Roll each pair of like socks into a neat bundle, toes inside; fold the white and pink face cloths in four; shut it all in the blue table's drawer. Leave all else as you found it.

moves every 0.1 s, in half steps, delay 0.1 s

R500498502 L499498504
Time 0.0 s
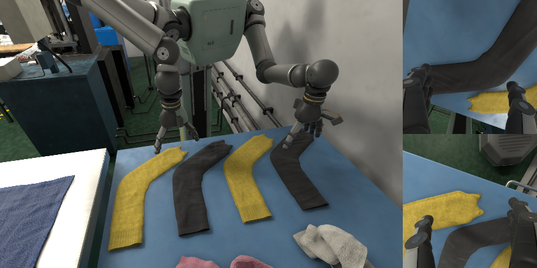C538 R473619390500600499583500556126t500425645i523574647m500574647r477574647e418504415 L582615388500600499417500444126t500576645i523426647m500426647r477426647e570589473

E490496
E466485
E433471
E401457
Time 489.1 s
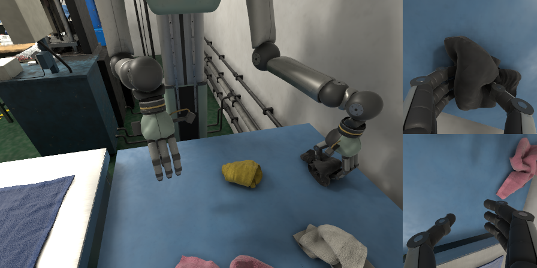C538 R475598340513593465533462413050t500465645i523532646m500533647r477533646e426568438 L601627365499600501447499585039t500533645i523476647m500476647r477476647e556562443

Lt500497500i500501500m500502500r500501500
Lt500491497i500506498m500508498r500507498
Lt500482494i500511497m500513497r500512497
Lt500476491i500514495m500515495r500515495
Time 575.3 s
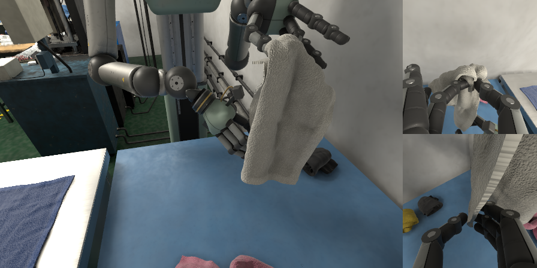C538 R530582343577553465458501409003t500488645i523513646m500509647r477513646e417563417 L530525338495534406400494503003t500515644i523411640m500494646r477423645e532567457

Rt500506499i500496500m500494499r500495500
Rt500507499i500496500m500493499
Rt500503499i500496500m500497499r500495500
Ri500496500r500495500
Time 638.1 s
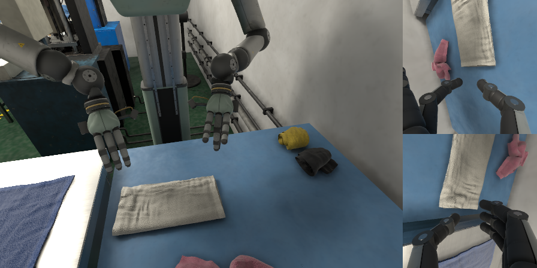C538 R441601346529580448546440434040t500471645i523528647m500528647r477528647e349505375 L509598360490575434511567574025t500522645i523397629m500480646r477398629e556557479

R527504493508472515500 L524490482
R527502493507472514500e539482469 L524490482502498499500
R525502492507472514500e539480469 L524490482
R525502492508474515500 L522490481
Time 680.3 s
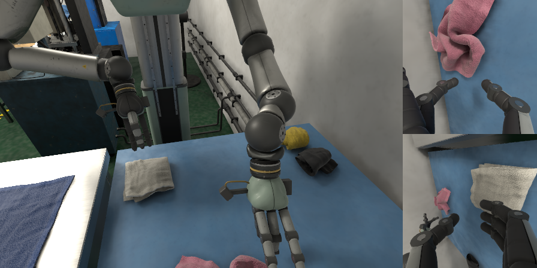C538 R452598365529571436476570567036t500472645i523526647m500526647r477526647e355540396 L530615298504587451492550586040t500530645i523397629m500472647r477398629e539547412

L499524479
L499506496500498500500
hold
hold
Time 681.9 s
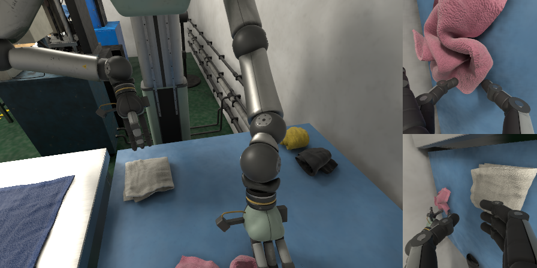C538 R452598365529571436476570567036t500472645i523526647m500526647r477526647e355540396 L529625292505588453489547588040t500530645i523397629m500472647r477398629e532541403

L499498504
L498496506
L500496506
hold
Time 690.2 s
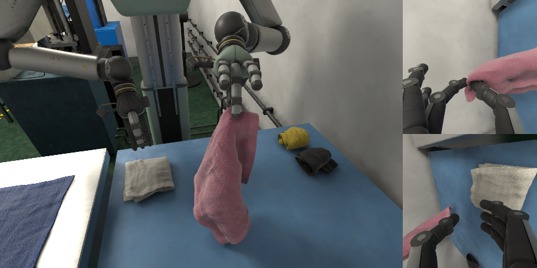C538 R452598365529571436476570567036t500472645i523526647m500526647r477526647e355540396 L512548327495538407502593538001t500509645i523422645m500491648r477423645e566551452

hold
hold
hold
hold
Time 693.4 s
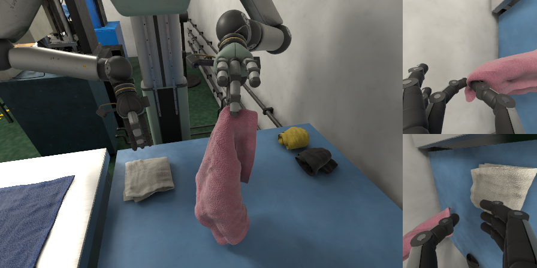C538 R452598365529571436476570567036t500472645i523526647m500526647r477526647e355540396 L511546327489536407504593536001t500509645i523422645m500491648r477423645e567549452

L482468505498522501500
L482468504498522501500
L482468504496524501500
L482470504498524501500
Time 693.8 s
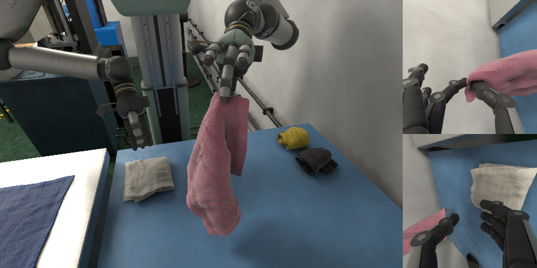C538 R452598365529571436476570567036t500472645i523526647m500526647r477526647e355540396 L507539327474534410509594533001t500509645i523422645m500491648r477423645e573544450

L482468504497522503500
L481468503497522503500
L482470504498522501500
L482468504496522501500
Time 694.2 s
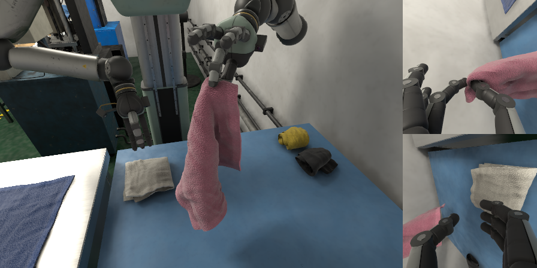C538 R452598365529571436476570567036t500472645i523526647m500526647r477526647e355540396 L503533328459532415513595529001t500509645i523422645m500491648r477423645e577540446

L482468504496522501500
L481468503498524501500
L481466503496524501500
L482468504496522501500
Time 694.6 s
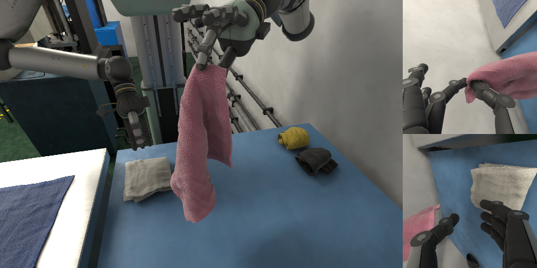C538 R452598365529571436476570567036t500472645i523526647m500526647r477526647e355540396 L498526328444529422516596524001t500509645i523422645m500491648r477423645e579535441

L485470502498520501500
L489480503498514501500
L495492503
hold
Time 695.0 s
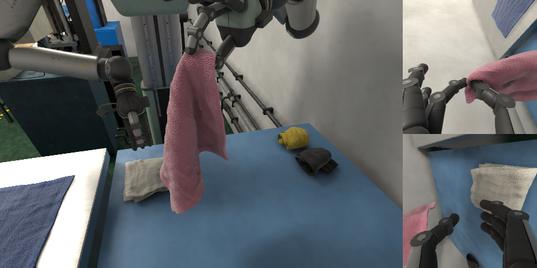C538 R452598365529571436476570567036t500472645i523526647m500526647r477526647e355540396 L496522328437527428518596521001t500509645i523422645m500491648r477423645e579533438

hold
hold
hold
hold
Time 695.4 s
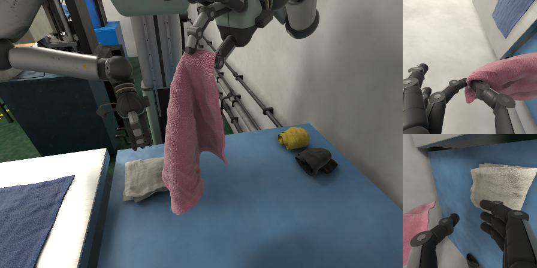C538 R452598365529571436476570567036t500472645i523526647m500526647r477526647e355540396 L496522328437527428518596521001t500509645i523422645m500491648r477423645e579533438

hold
hold
hold
hold
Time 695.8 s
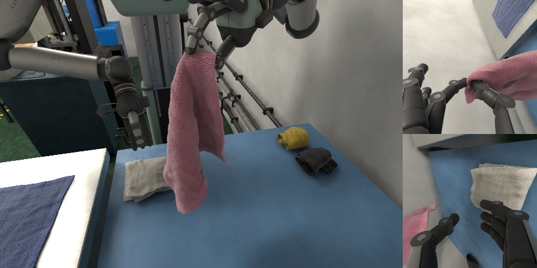C538 R452598365529571436476570567036t500472645i523526647m500526647r477526647e355540396 L496522328437527428518596521001t500509645i523422645m500491648r477423645e579533438

hold
hold
hold
hold
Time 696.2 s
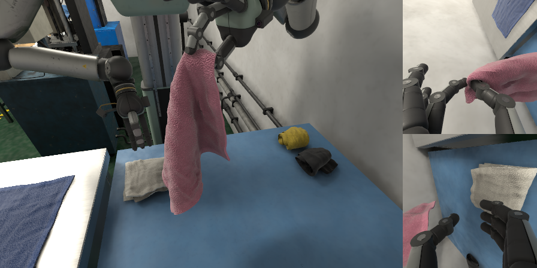C538 R452598365529571436476570567036t500472645i523526647m500526647r477526647e355540396 L496522328437527428518596521001t500509645i523422645m500491648r477423645e579533438

hold
hold
hold
hold
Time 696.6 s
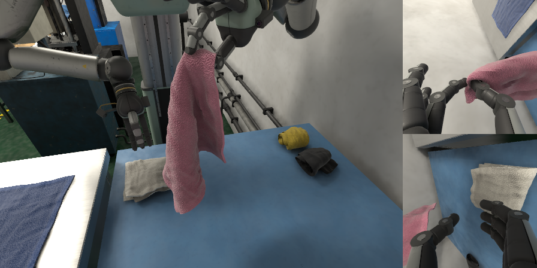C538 R452598365529571436476570567036t500472645i523526647m500526647r477526647e355540396 L496522328437527428518596521001t500509645i523422645m500491648r477423645e579533438

hold
hold
hold
hold
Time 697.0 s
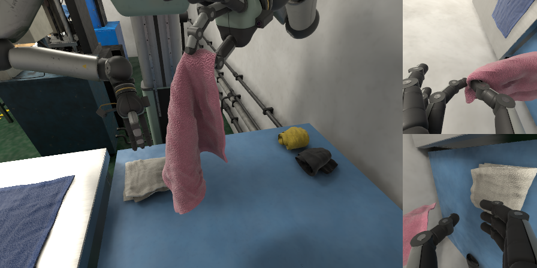C538 R452598365529571436476570567036t500472645i523526647m500526647r477526647e355540396 L496522328437527428518596521001t500509645i523422645m500491648r477423645e579533438

hold
hold
hold
hold
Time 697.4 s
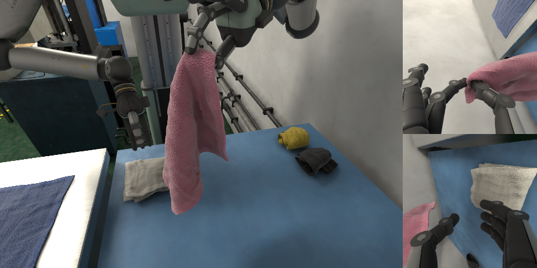C538 R452598365529571436476570567036t500472645i523526647m500526647r477526647e355540396 L496522328437527428518596521001t500509645i523422645m500491648r477423645e579533438

hold
hold
hold
hold
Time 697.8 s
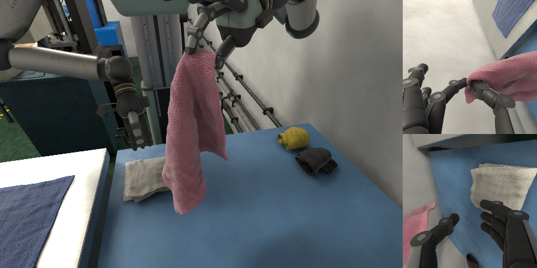C538 R452598365529571436476570567036t500472645i523526647m500526647r477526647e355540396 L496522328437527428518596521001t500509645i523422645m500491648r477423645e579533438

hold
hold
hold
hold
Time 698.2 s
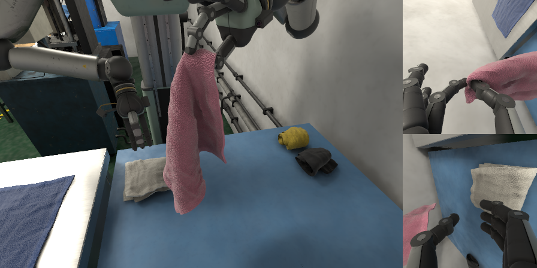C538 R452598365529571436476570567036t500472645i523526647m500526647r477526647e355540396 L496522328437527428518596521001t500509645i523422645m500491648r477423645e579533438

hold
hold
hold
hold
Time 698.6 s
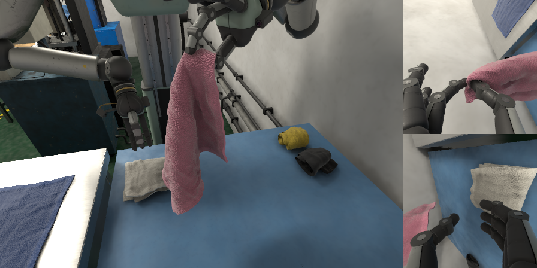C538 R452598365529571436476570567036t500472645i523526647m500526647r477526647e355540396 L496522328437527428518596521001t500509645i523422645m500491648r477423645e579533438

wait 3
Rt500495502i500508502m500505501r500508502
Rt500481505i500530503m500519504r500530503
Rt500466504i500551498m500532503r500551498
Rt500461500i500560487m500536500r500560487
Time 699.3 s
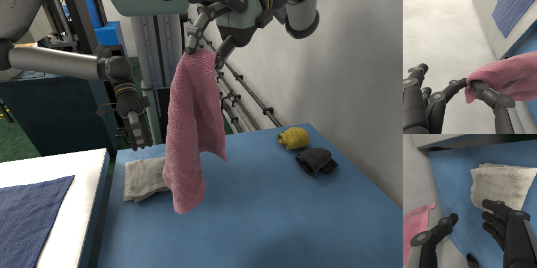C538 R452598365529571436476570567055t500464648i523542650m500536650r477542650e355540396 L496522328437527428518596521001t500509645i523422645m500491648r477423645e579533438

Rt500467496i500549480m500532496r500550480
Rt500479495
Rt500488496i500514490r500514490
Rr500506495
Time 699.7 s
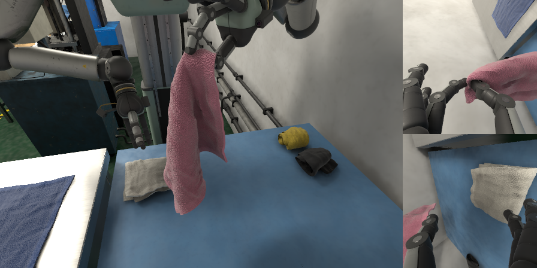C538 R452598365529571436476570567126t500429646i523597633m500572647r477598633e355540396 L496522328437527428518596521001t500509645i523422645m500491648r477423645e579533438

R499498502t500498499i500504497m500500499
R498492493502498492500t500503500m500496500e468470495 L498496506500502500500
R492486483505496481500t500507500m500492500e435444501 L500492508499506502500
R487482480507496473500t500510500m500490500e425436509 L499490510499508502500
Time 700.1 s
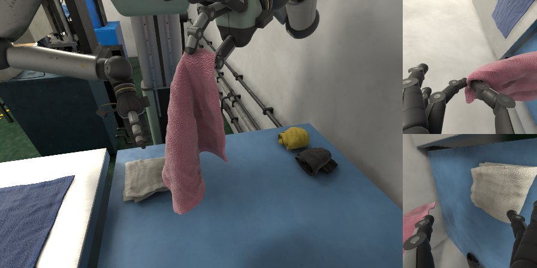C538 R452597363532570437478571567126t500427645i523602629m500571647r477602630e349534395 L496522329436527428518596521001t500509645i523422645m500491648r477423645e580533439

R487482480510496470500t500510500m500489500 L497490512498508499500
R487482480512494470500t500509500m500489500 L496488514498508499500
R487482480512494472500t500507499m500489500 L500488515498510501500
R489482478510494472500t500506499m500489500 L503490513499510502500
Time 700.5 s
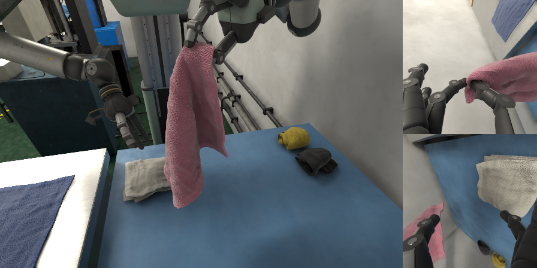C538 R449594358548566443491569572101t500439646i523602629m500558647r477602629e337522398 L496520331431526432519596518001t500509645i523422645m500491648r477423645e581531439

R490482477510494472500t500506499m500489500 L503492511499508502500
R488482476510496472500t500507500m500489500 L501490511498508501500
R488484476510496472500t500508500m500488500 L499490512498508501500
R492486477512494472500t500509500m500488500 L499490512499508502500
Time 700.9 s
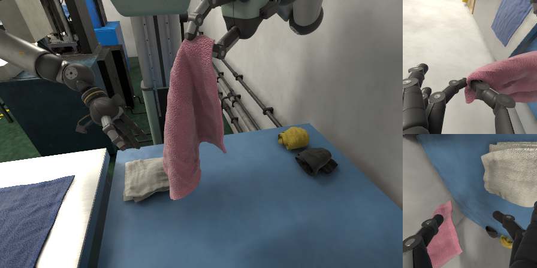C538 R447590353563559449503564577082t500445645i523602629m500545647r477602629e331515400 L496518333427525436519597516001t500509645i523422645m500491648r477423645e582530439

R496488476513492475500t500509500m500490500 L499492512499508502500
R500490477516490479500t500509500m500495500 L501492511499508502500
R502494476519488482500t500509500m500497500 L501492511499508502500
R505496474521486483500t500509500m500498500 L502494509498506499500
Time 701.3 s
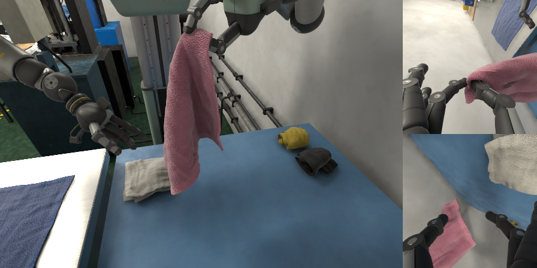C538 R447588348576552460508553584063t500454645i523603629m500535647r477602629e330512399 L496517335423524441518597515001t500509645i523422645m500491648r477423645e583529440

R506498477523486483500t500509500 L502494509498506499500
R504496476523488485500t500502500m500494499 L499494510499506502500
R504496476521488485500t500510498i500496504m500482496r500496503 L499492510499506502500
R506496479521488485500t500502500i500501500m500501500r500501500 L501492511499506502500
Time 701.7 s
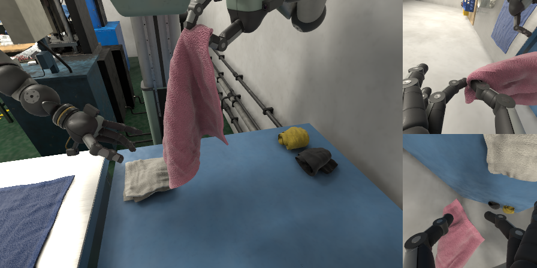C538 R448587342585548476505537593052t500462645i523603629m500531646r477602629e333512395 L496516337420523444518597514001t500509645i523422645m500491648r477423645e584528440

R504496478521486483500t500503500m500505501 L502492509498506501500
R506496477521486483500 L499494510498506501500
R506498477523488483500 L499494510500506500500
R506498477521488485500 L502492509500506500500
